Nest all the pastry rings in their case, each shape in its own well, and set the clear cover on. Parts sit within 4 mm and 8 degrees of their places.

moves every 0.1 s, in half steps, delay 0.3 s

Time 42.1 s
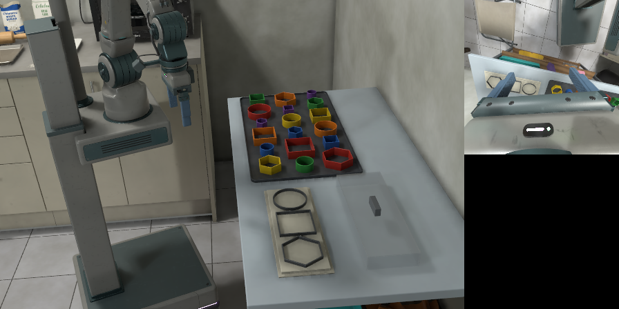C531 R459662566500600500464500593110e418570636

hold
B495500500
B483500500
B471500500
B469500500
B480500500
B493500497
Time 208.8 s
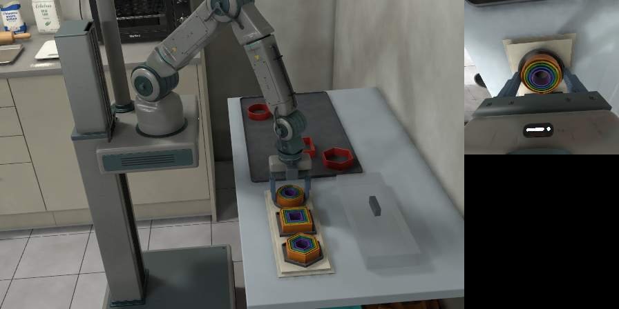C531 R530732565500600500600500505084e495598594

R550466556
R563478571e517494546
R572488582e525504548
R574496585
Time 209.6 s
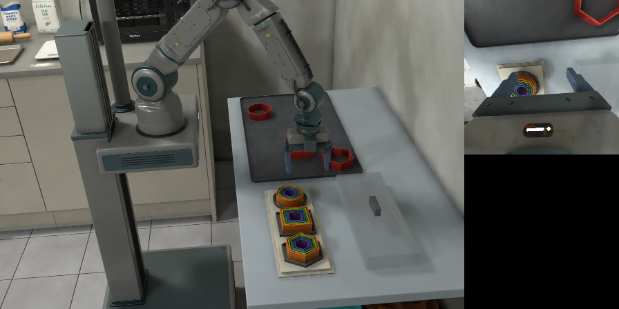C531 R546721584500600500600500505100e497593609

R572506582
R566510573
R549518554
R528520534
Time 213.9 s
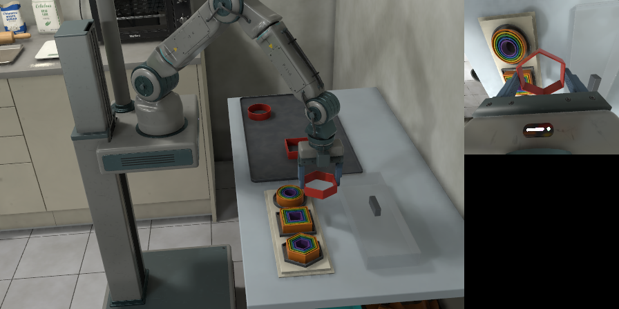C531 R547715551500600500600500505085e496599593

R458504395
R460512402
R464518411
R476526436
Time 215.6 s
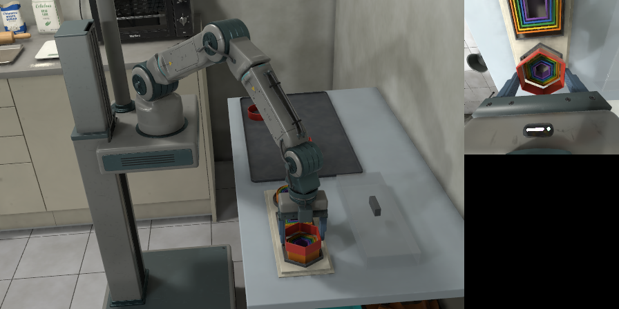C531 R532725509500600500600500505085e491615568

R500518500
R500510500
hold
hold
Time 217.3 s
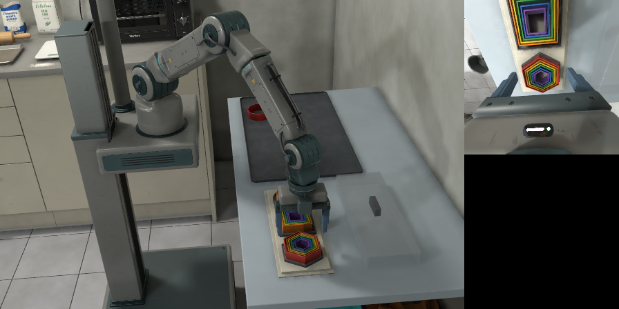C531 R532721517500600500600500505100e491611572

R512498618
R512500618
R512500618
R514500616
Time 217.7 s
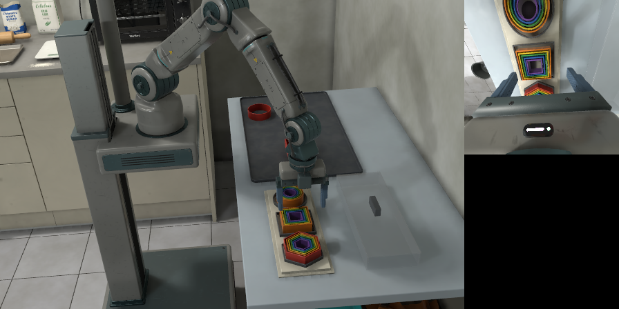C531 R535719540500600500600500505100e491600584

R512500618
R514500616
R514498616500502500500
R512500618
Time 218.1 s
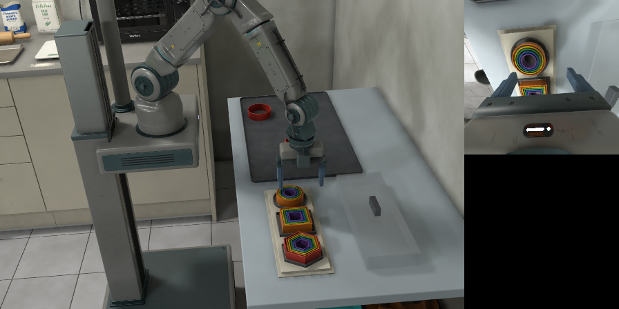C531 R537719564500600500600500505100e493594597

R512500618
R512500618
R514498616
R514500616
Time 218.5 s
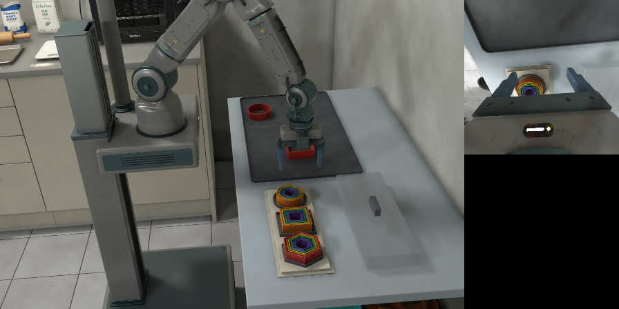C531 R539719588500600500600500504100e494590611

R514502616
R511506613
R512512608e507506553
R511518587
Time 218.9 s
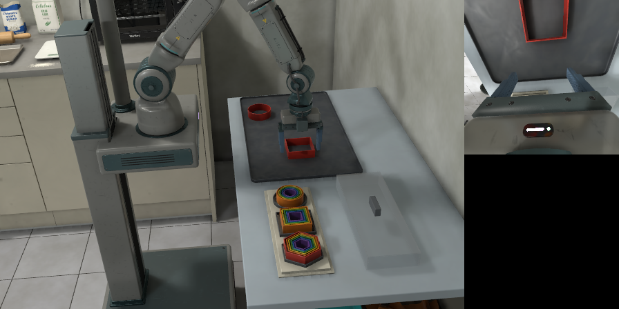C531 R542719611500600500600500504100e494588625

R508524558
R503522529
hold
hold
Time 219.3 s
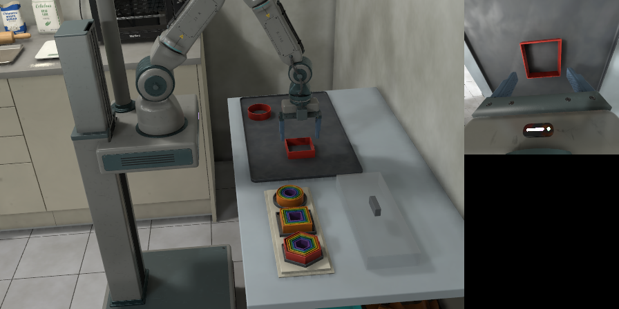C531 R544722631500600500600500504100e496589636

hold
hold
R500522500
R500542500
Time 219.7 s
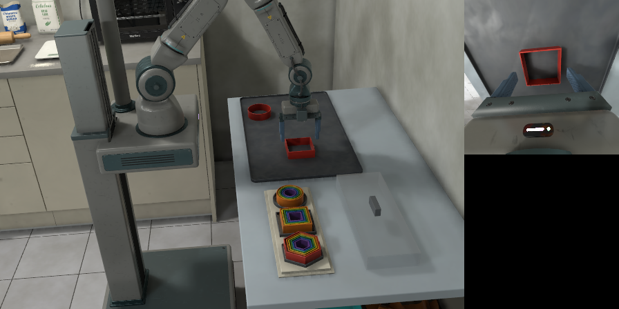C531 R544724634500600500600500504100e498591638

R500548500
R500538500
R499522498
hold
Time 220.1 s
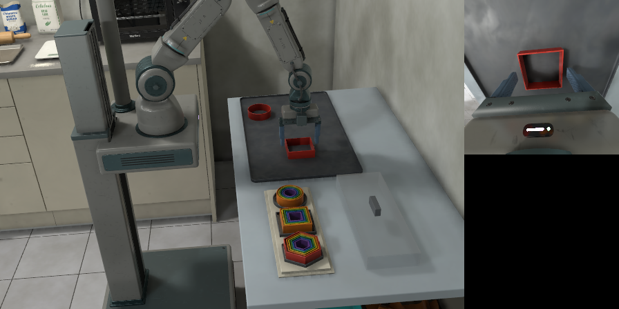C531 R544730634499600500600501504100e500594638

hold
R500498500500500500483
hold
hold
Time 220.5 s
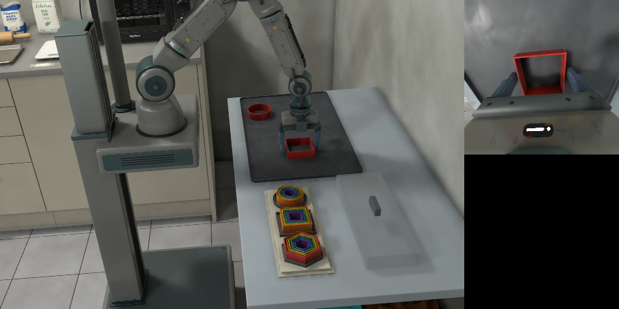C531 R544734633500600500600500504100e504597638

R500500500
R500500500500500500497
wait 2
R500478500
R499456498
R499438491
R495434479
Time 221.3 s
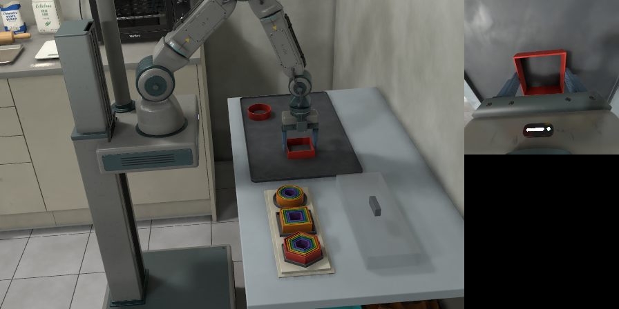C531 R544734633500600500600500504085e504597638

R494440458
R491452436
R487468412
R485480396
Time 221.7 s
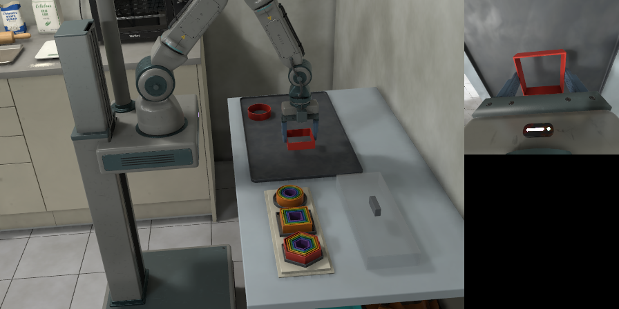C531 R543721631500600500600500504085e494588636

R482490384
R481496380
R481500380
R481502380
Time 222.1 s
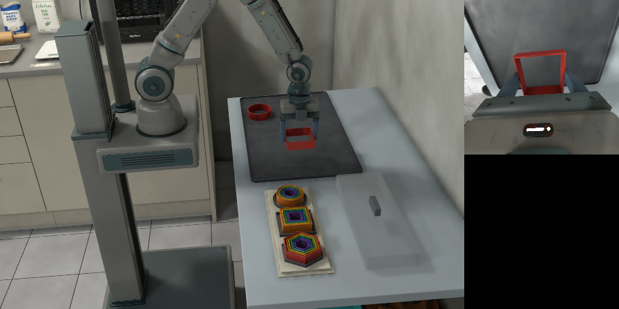C531 R541715615500600500600500504085e491586629

R481502380
R483500379e493512430
R481498380
R481500380
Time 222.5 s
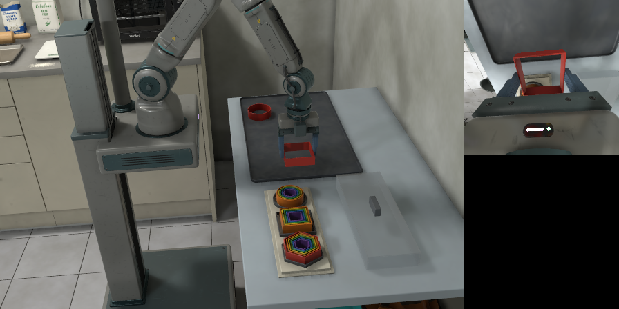C531 R538715591500600500600500504085e491586616

R481502380
R483504381
R483510386
R485518396
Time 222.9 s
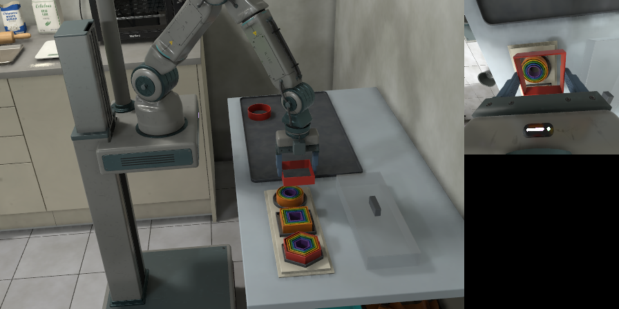C531 R534715566500600500600500504085e490590602

R488524426
R493528457
R499518484
R499508496
